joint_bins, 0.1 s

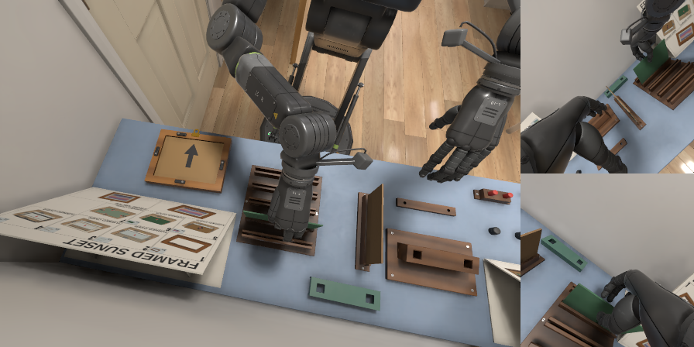R joints 64 3 -59 65 28 -73 41, 617 32 894, -1 0 -100, 98 19 -1, 24, tips 15 27 124, 24 66 125, 6 66 125, -10 40 66, -22 39 60. L joints 35 51 -23 135 45 -102 47, 399 247 992, 0 0 -100, -100 0 0, 96, tips 15 12 123, 21 -106 124, 4 -106 125, -13 -107 122, -28 -104 102. Torso joints 309. Base. Camera 735 -5 1446, -33 -12 -94, -35 94 1

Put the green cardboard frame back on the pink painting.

128 128 128 128 128 128 128 58 128 131 128 128 126 128 128 126 128 128 128 128 128 128 128 128 128 128 128 128 128 128 255 128 128 128 128 128 128 128 128 128 128 128 128 128 128 128 128 128 128 128
